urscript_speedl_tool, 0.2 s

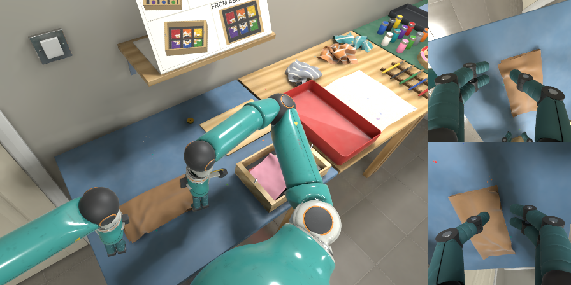R -30 765 407, -7 99 9, 36 10 -93, 30, tips 0 -24 146, 12 23 146, -12 23 147. L -227 740 278, -11 98 13, -27 -16 95, 30, tips 0 24 145, 12 -23 147, -12 -23 147. Base. Camera 862, 3 78 63, 100 -3 0

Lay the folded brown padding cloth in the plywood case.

speedl(in_tool([-0.011, -0.022, -0.040, -0.03, 0.03, 0.24]), a=5) # right
rq_move(193) # right
set_thumb([0.000, 0.000, 0.000]) # right
set_index([0.000, 0.000, 0.000]) # right
set_middle([0.000, 0.000, 0.000]) # right
speedl(in_tool([0.062, -0.003, -0.093, -0.01, -0.08, 0.39]), a=5) # left
rq_move(194) # left
set_thumb([0.000, 0.000, 0.000]) # left
set_index([0.000, 0.000, 0.000]) # left
set_middle([0.000, 0.000, 0.000]) # left
set_base([0.000, 0.000, 0.00])
